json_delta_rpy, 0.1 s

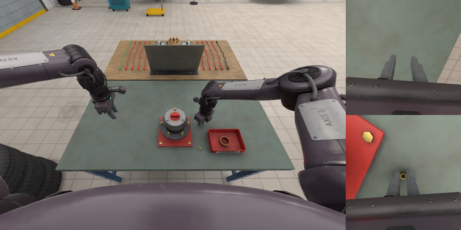R 529 -178 16, -1 -1 -100, 61 -80 0, 12. L 479 288 193, 0 0 -100, -100 -9 0, 30. Base. Head 0 55. Camera 129 1 686, 57 0 -82, 0 -100 0

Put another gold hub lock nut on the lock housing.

{"right": {"position": {"x": 0.3, "y": -0.3, "z": 11.1}, "grip": 0.00}}
